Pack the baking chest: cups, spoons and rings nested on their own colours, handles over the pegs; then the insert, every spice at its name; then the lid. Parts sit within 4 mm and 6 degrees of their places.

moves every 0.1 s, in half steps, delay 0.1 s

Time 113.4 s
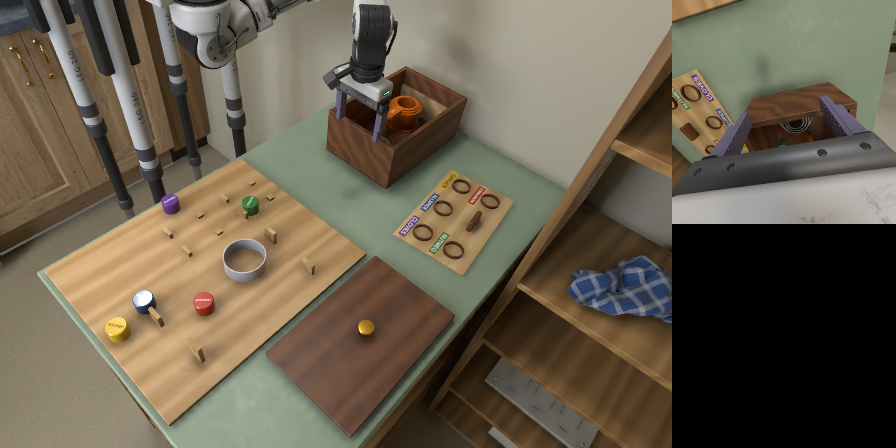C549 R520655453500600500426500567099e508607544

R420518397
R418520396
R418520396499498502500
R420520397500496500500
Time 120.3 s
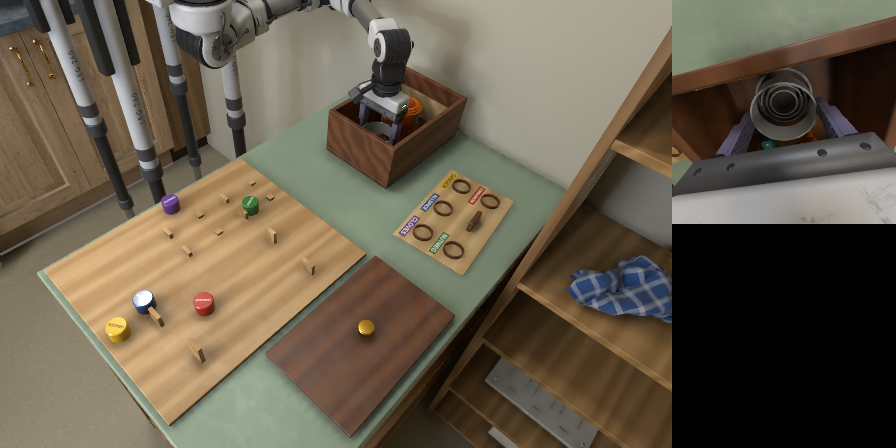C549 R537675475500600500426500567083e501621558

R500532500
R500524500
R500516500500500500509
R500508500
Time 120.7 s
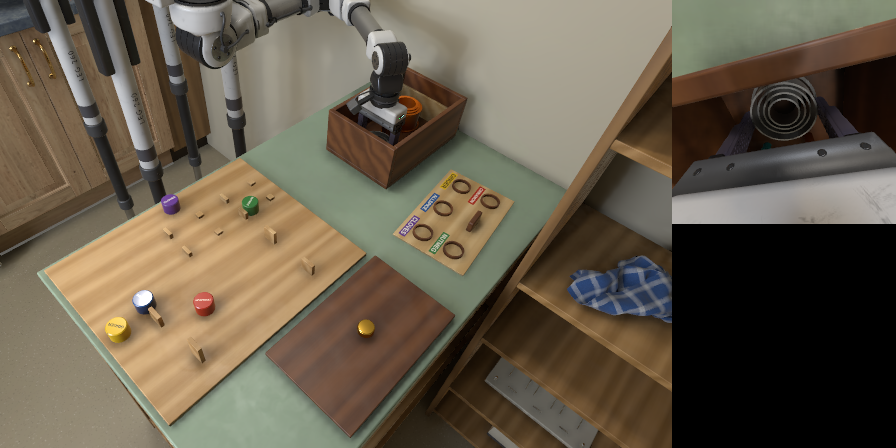C549 R537682475500600500426500568083e501624558

hold
hold
hold
hold
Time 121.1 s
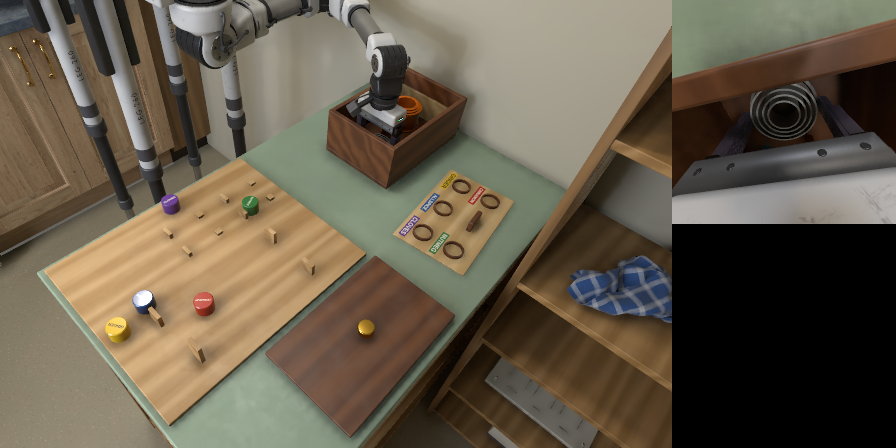C549 R537683475500600500426500568092e501625558

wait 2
R500476500
R500448500
R502416501
R503394500
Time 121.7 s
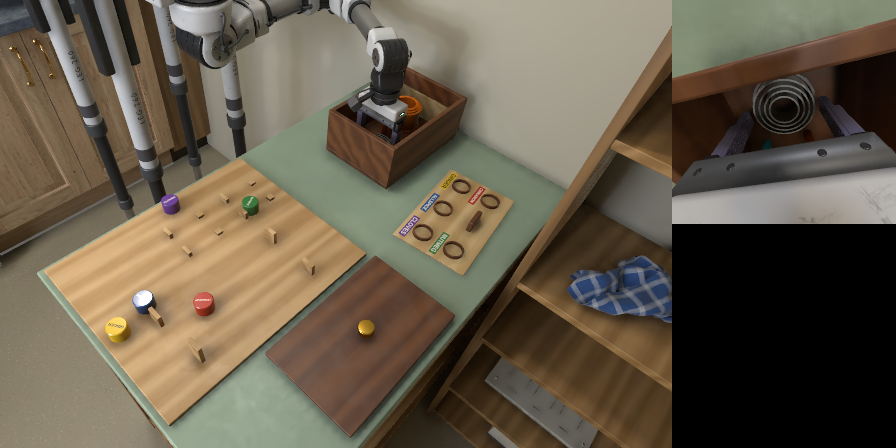C549 R537678475500600500426500568092e501622558

R509390492
R520400480500500500460
R539430457500500500460
R560460436500498500460
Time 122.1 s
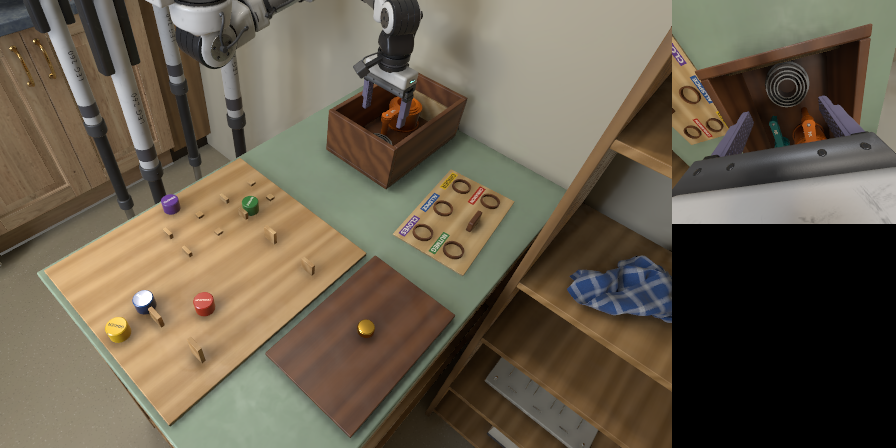C549 R539656473500600500426500568092e502611554

R576492418502496501500
R585516410500496500500
R588532407500494497460
R587540408500494497463
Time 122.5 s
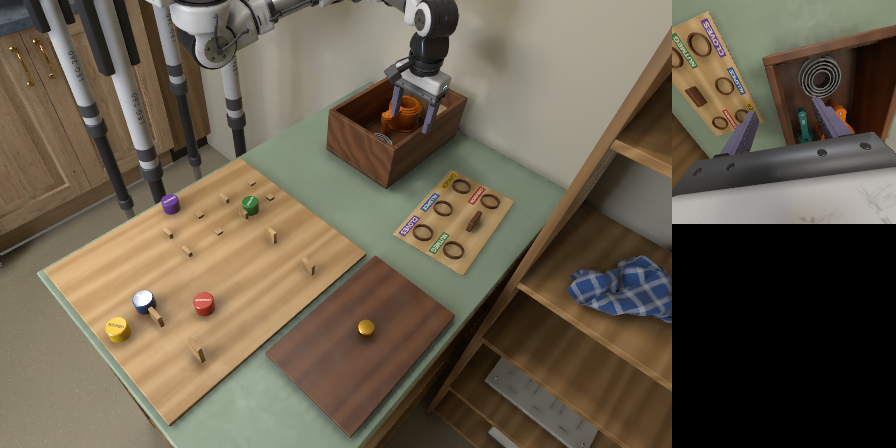C549 R553652457499600500425499566068e513608536

R587544408500494497500
R587546408500494497500
R587546408500494497500
R585546410500494497500
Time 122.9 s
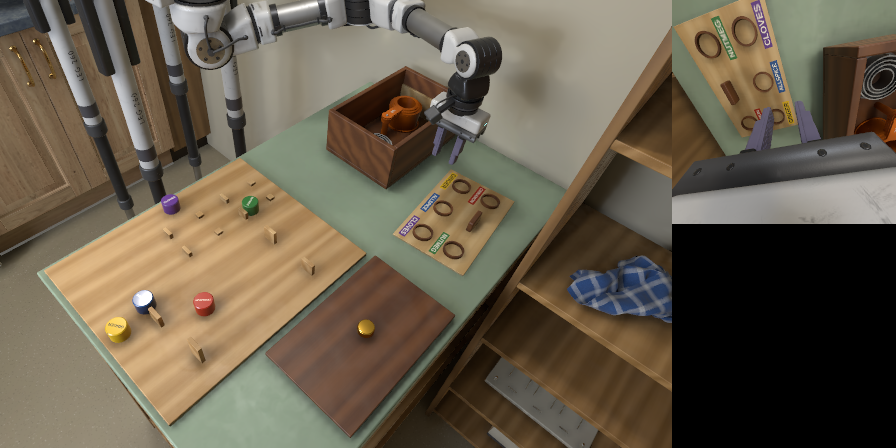C549 R569659440499600500422499563031e522613512

R578548419
R567546431500498497500
R542544457
R521540481
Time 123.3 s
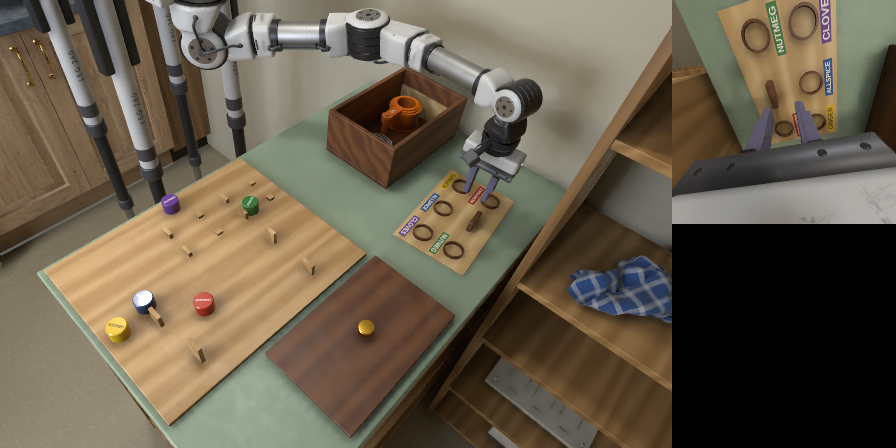C549 R586668422499600500420499560031e524619484

R508528497
hold
hold
hold
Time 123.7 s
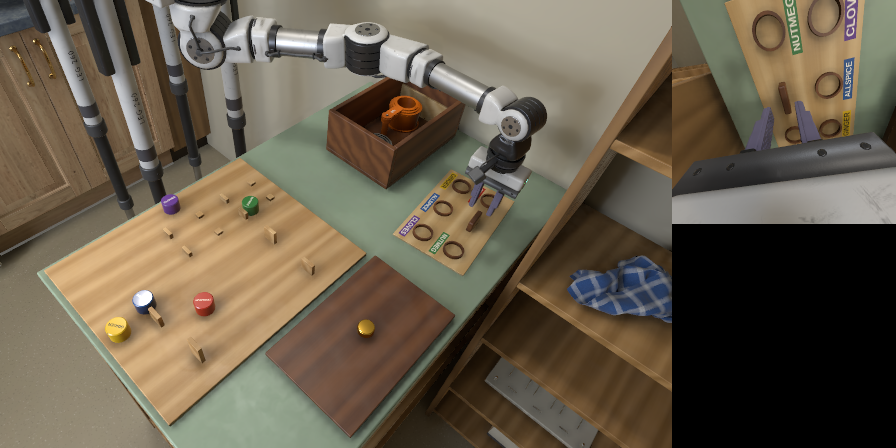C549 R590675418499600500420500560031e524622480

R499518502
R497536503500498500500
R497546503
R499544502
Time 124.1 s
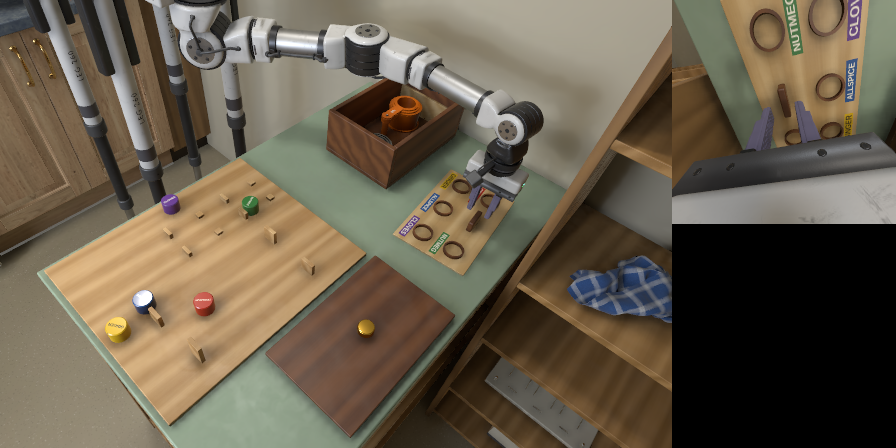C549 R590678418500600500420500560031e524624481

R500534500
R500526500
R500516500
R498510499
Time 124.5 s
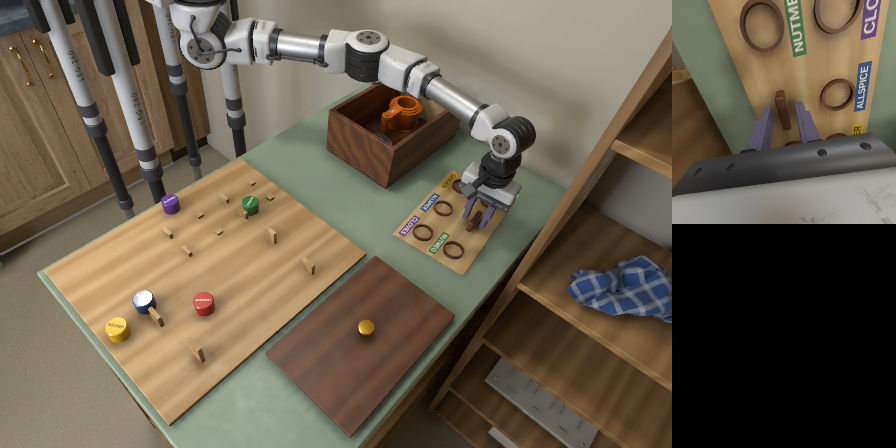C549 R589686419500600500420500559031e525627482

hold
R500502500
R500500500500500500469
R500500500
R500500500
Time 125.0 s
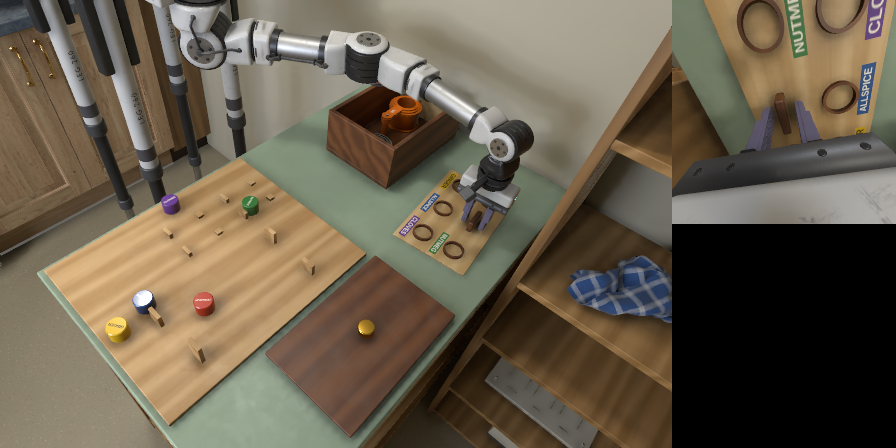C549 R589687418500600500420500559031e525628482

hold
hold
hold
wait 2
R500478500
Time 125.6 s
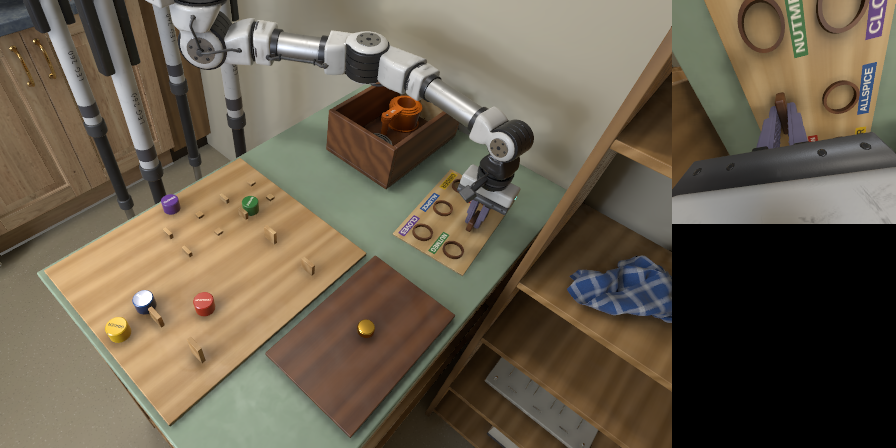C549 R589687419500600500420500559012e525628482

R500450503
R498414509
R491390516
R484382534500502500500
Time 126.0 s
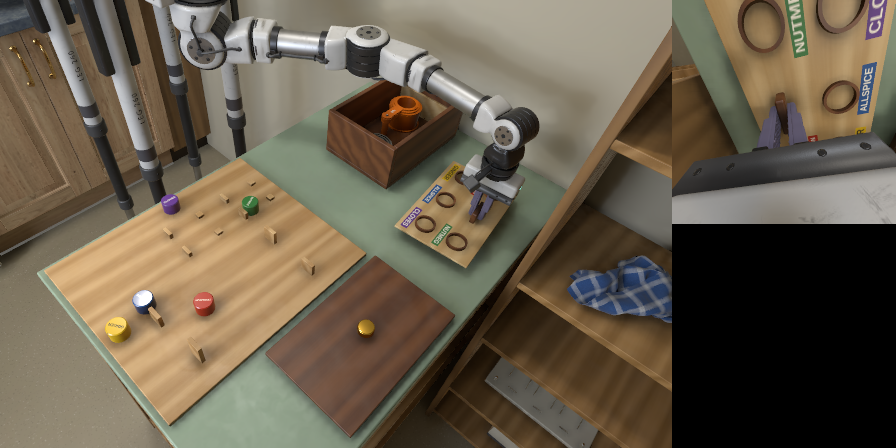C549 R589678419500600500420500559011e524623483

R476388553500502497500
R465404575500504497500
R456422591500506497500
R450448604501506496500
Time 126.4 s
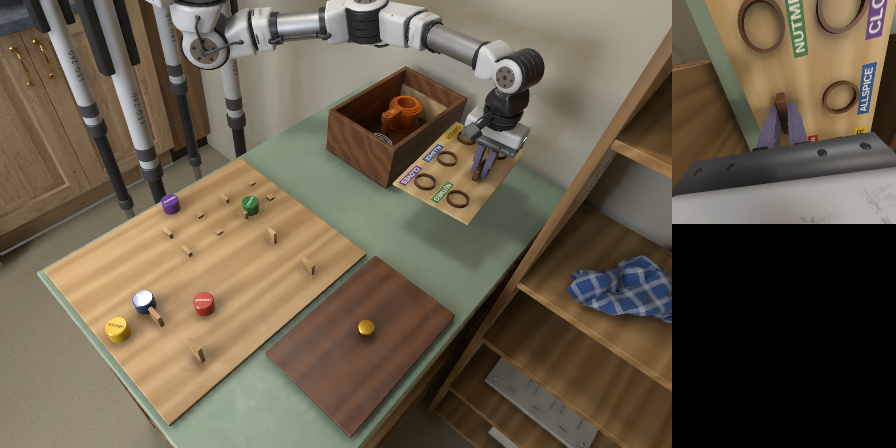C549 R584655429502600499421502561011e524611497

R446468612500506494500
R442482616498506496500
R442486616500506497500
R442488616500506497500e446502617
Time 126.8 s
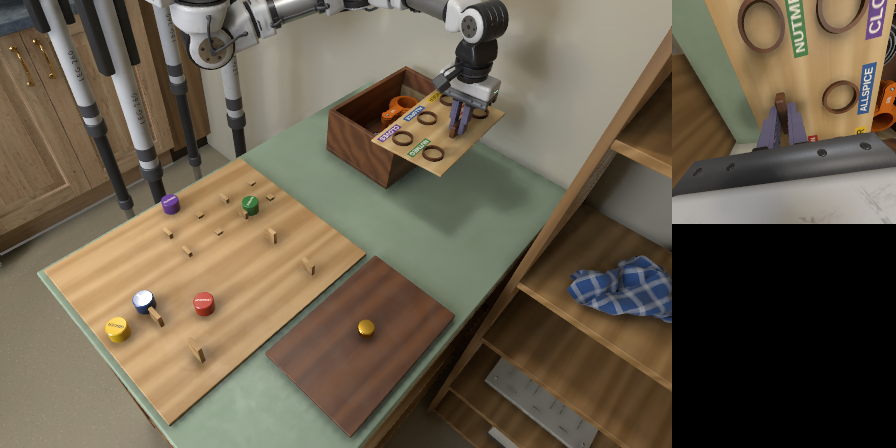C549 R573646452507600499424506565011e517605525

R443492615498506499500
R449502602
R458512583
R474522552
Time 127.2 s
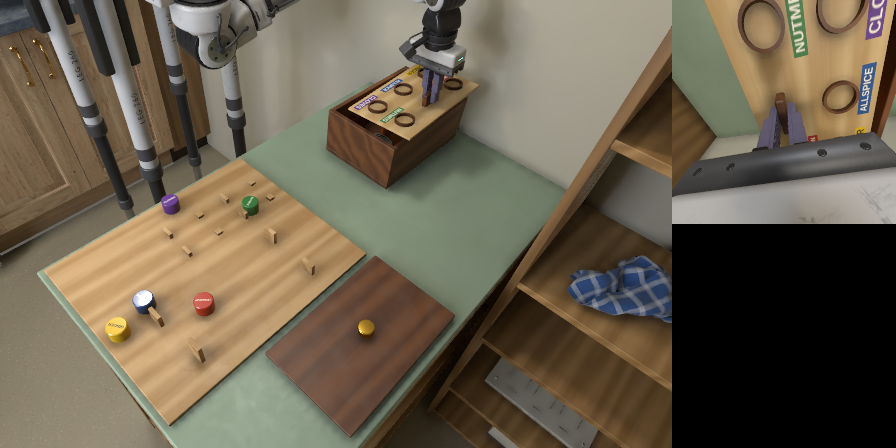C549 R562645476510600498427509567011e505606549

R488528524
R496520507
R499508502
hold
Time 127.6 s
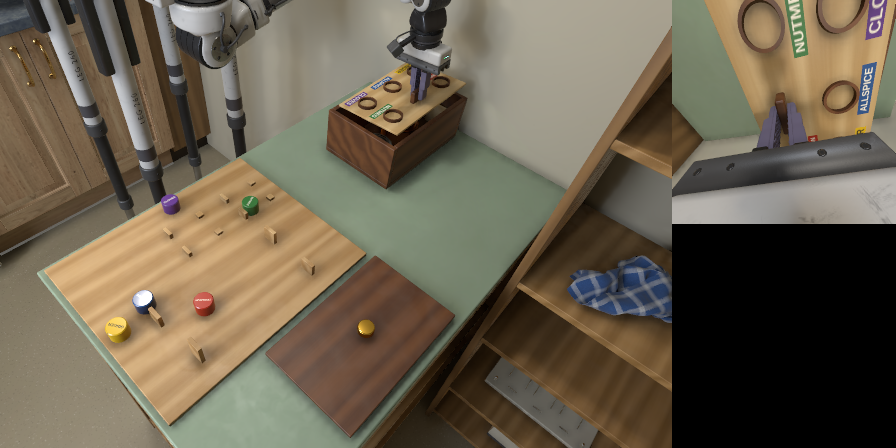C549 R558650483509600498426508567011e500609555

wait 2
R500500500
R500504500501500498500
R500508500
R498510499
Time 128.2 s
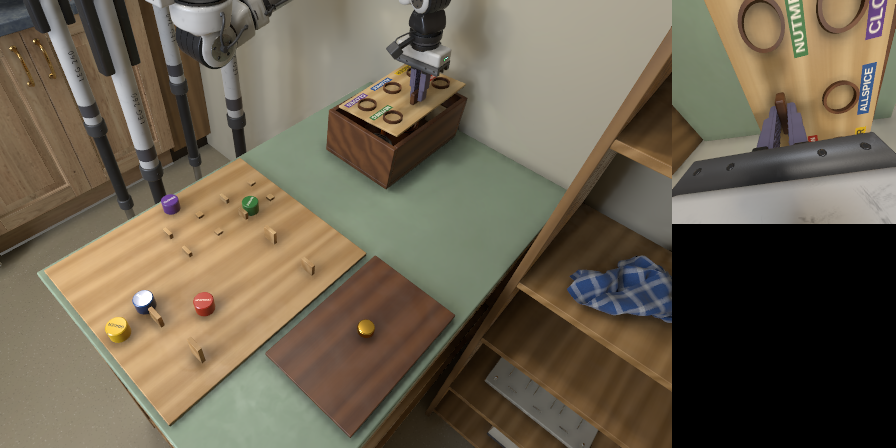C549 R558651483510600498427508567011e500609555

R500510500
R499510502
R496510502
R494510500
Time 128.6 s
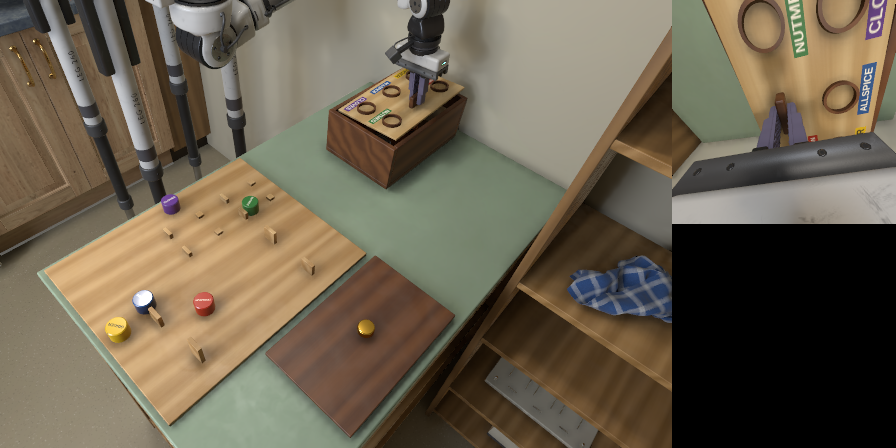C549 R558653483510600498426508567011e500610556

R494508498
R496508499
R497510500500500503500
R500510500
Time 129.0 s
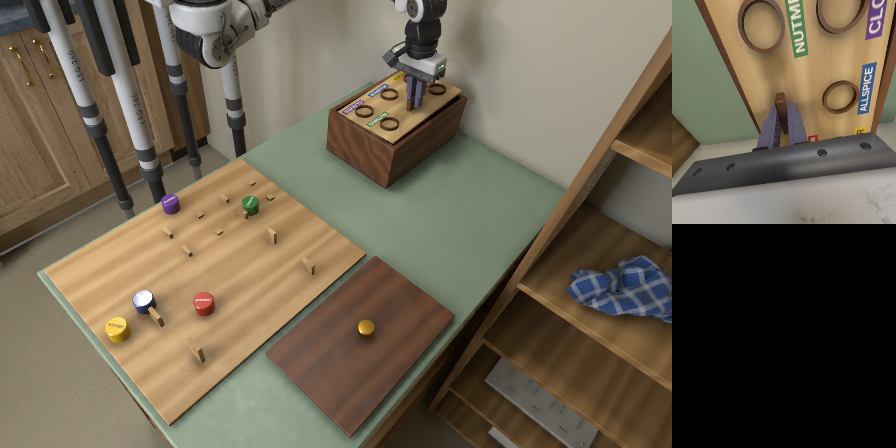C549 R557655482510600498427508567011e500611556

R500510500500500503500
R500510500500500503500
R500510500502500504500
R500510500502500504500
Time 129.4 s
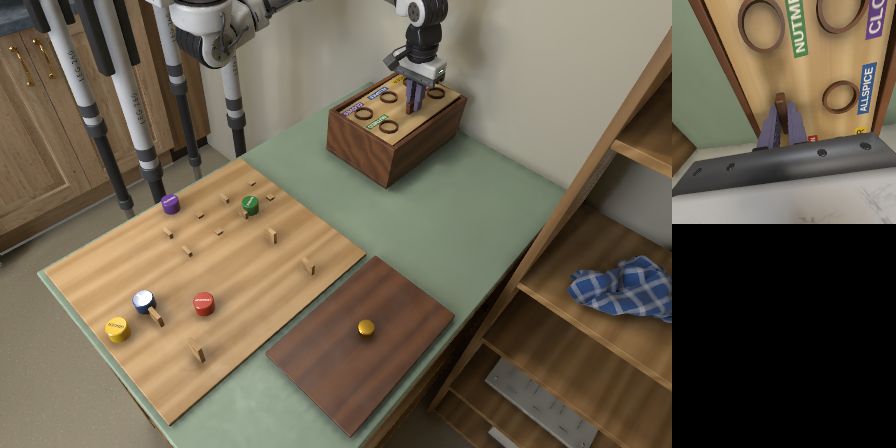C549 R557657482507600499427506568011e500612556

R500512500
R500512500500500503500
R500510500502500504500
R501510498
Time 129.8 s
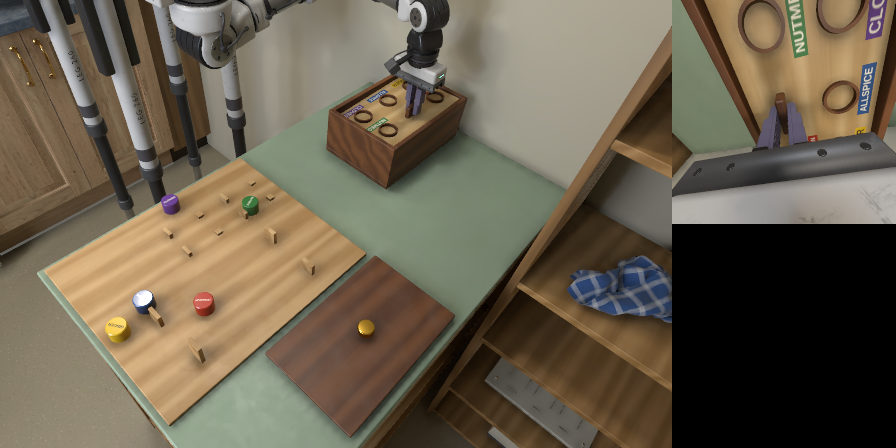C549 R557660482505600499426504568011e501614556

R503510500500500503500
R502510501500500503500
R500510500500500503500
R500510500500500503500
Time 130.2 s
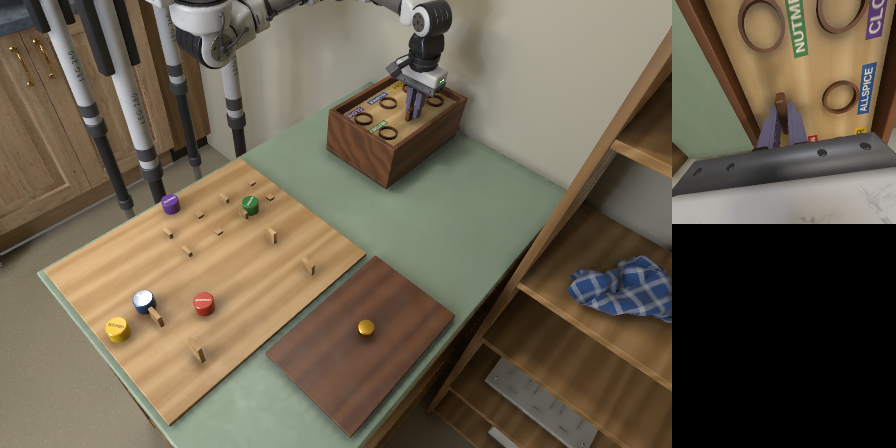C549 R557662482503600500426502568011e502615555

R500510500500500503500
R500510500
R500510500502500501500
R500510500
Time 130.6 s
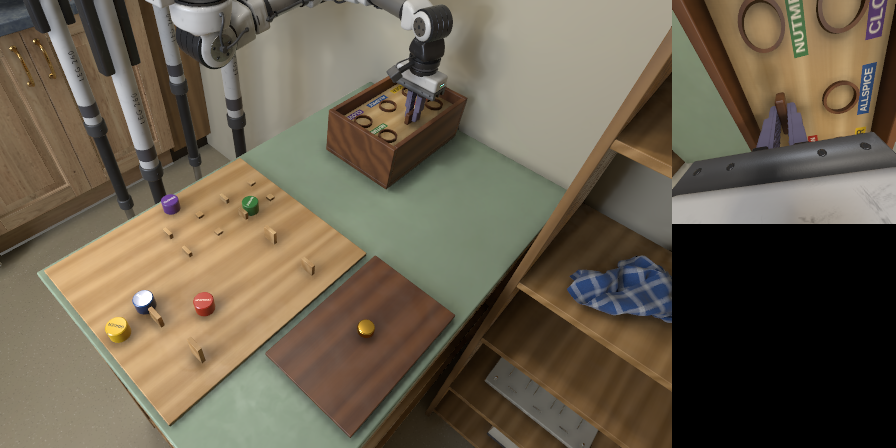C549 R557665482502600500426501568011e503616555

R500512500500500503500
R500510500
hold
hold
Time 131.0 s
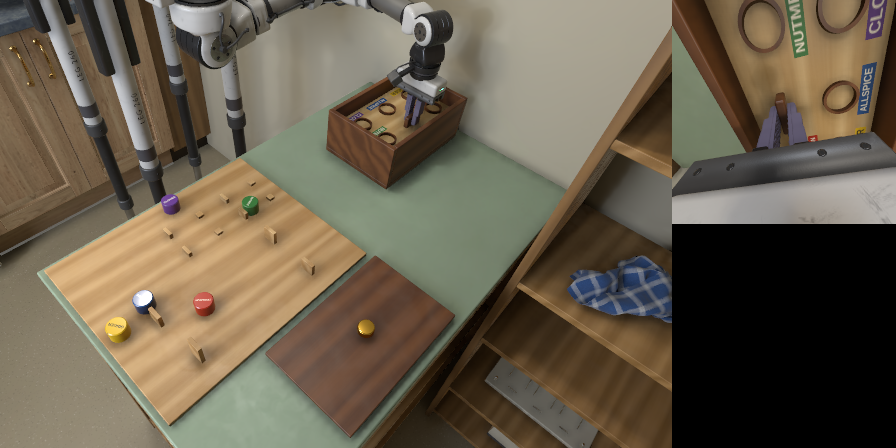C549 R558667482500600500426500568011e503617554

R500500500500500500512
hold
hold
hold
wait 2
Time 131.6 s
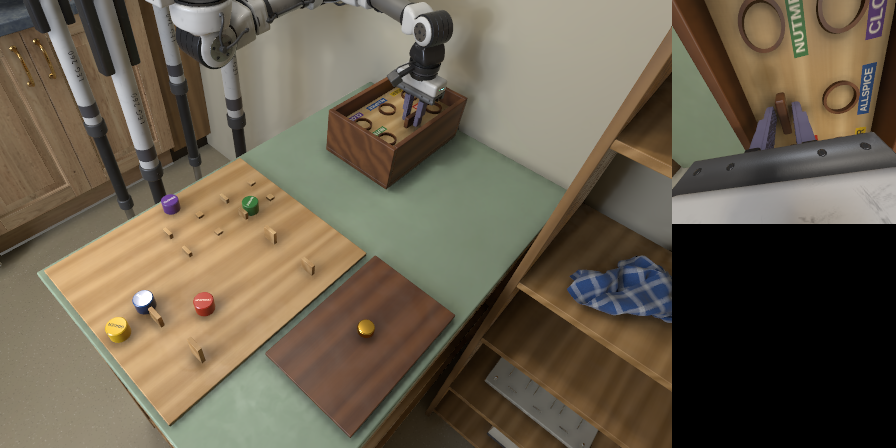C549 R558667482500600500426500568023e503617554

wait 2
R500476500
R498450499
R487434484
R472434468500498500500
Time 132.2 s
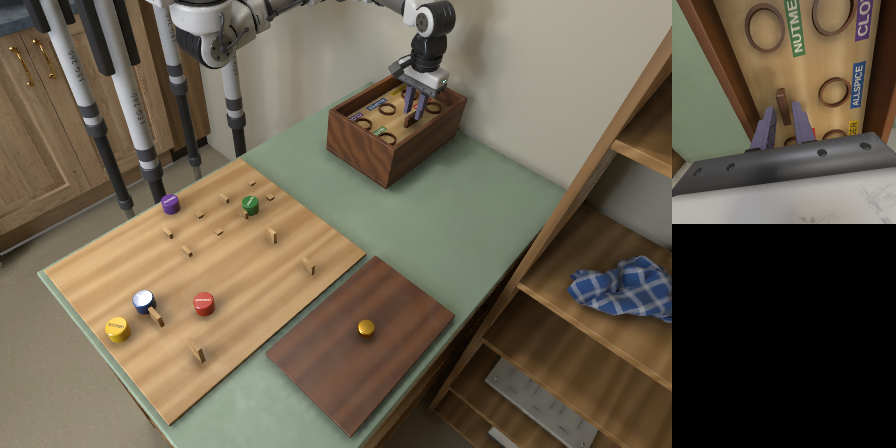C549 R557660482500600500426500568023e503614554

R449450440500494500500
R427472416500488500527
R416494401500480500500
R413508399500472500500
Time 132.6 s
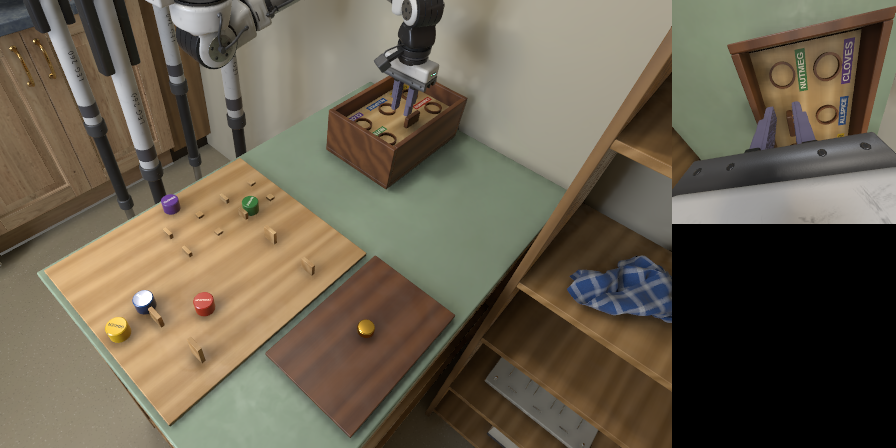C549 R545651468501600500422501563023e505608549

R413514399499466502500
R412516400500460503500
R410516399499456502500
R411516397500456500500
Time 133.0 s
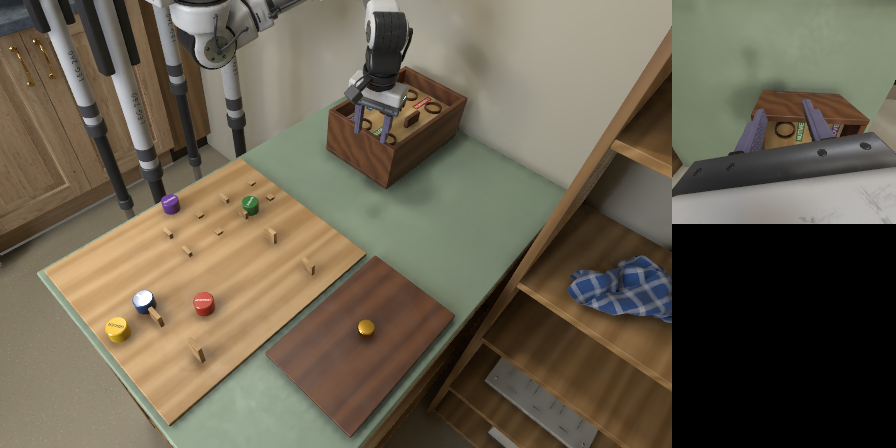C549 R527654446500600501409500541050e511602537

R413516399499456502500e537502405
R413514399499456502500e535508398
R413516399499456502500e534522390
R413516399500456500500e525516382
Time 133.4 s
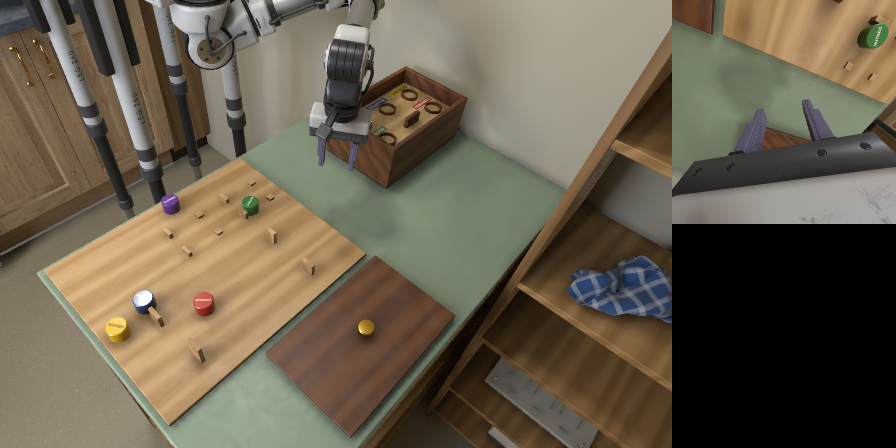C549 R510657427500600501401500514050e518600517

R413516399500456500500
R416516399498456499500
R413514399498456499500e494508376
R414514397497456500500e488524373
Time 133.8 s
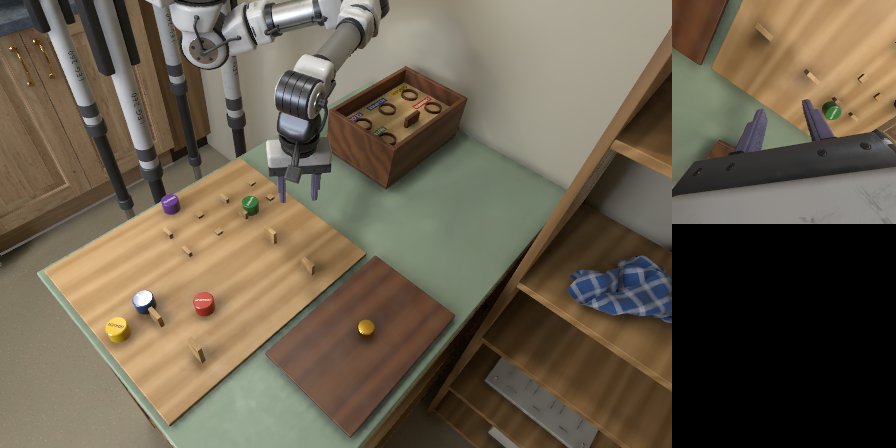C549 R490661403500600501402500478050e520600491

R414518397499458502500e474512374
R414516397500460500500e461500380
R413514399498464499500
R414516400498472499500
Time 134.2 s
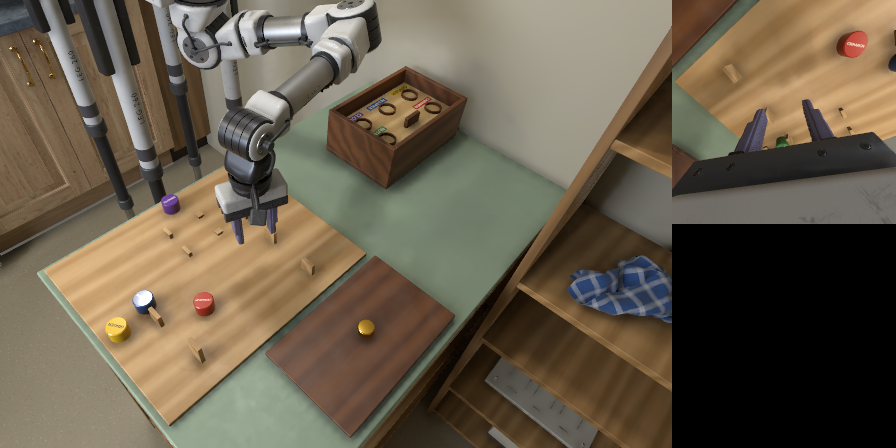C549 R471664381500600501413500450050e515603464

R418520403498482499500
R425526409497488500500
R445532435
R470534461
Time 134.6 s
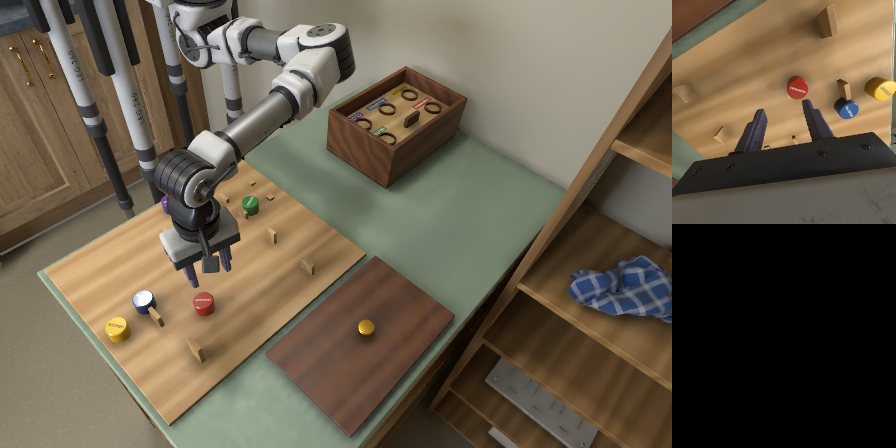C549 R454669361500600500420500440050e502605441

R490522484500500500500
hold
hold
hold
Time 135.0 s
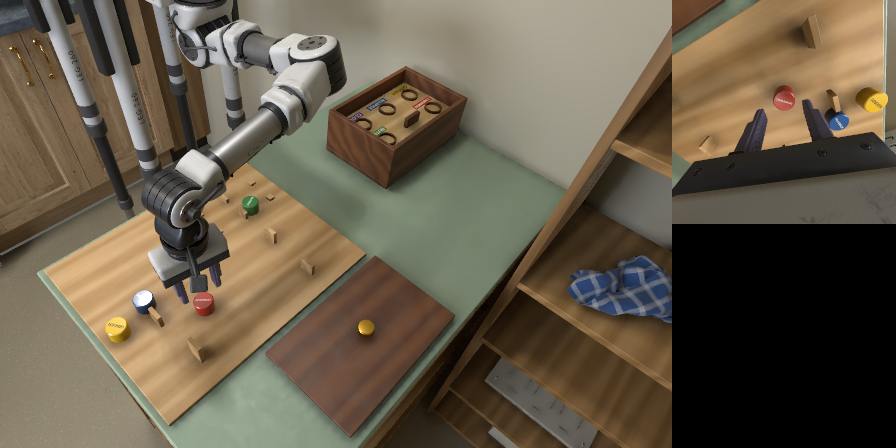C549 R452673358500600501421500439050e498608435

hold
R500524500
R498544499
R497550500
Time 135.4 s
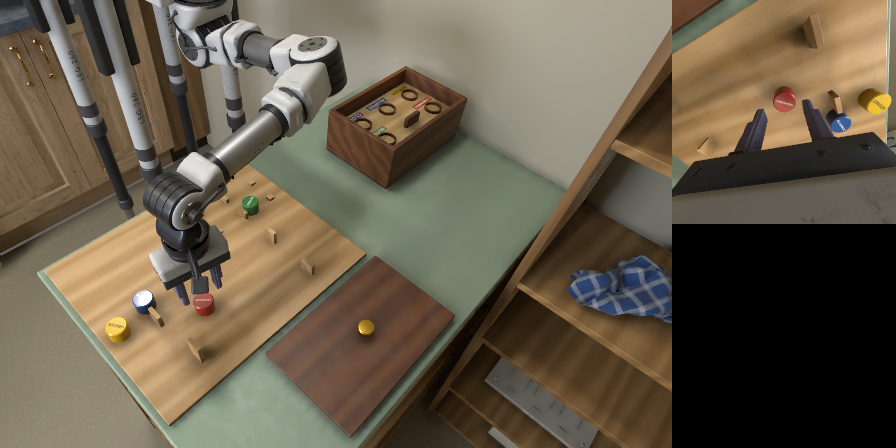C549 R452676358500600500420500439050e499608435

R500540500
R500526500
R500516500
hold
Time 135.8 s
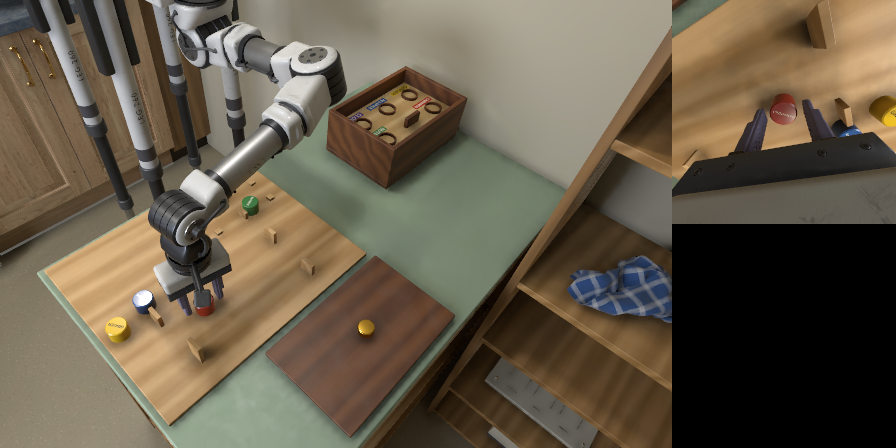C549 R451683358500600500420500439050e499612434

R500504500
R500500500500500500482
hold
hold
hold
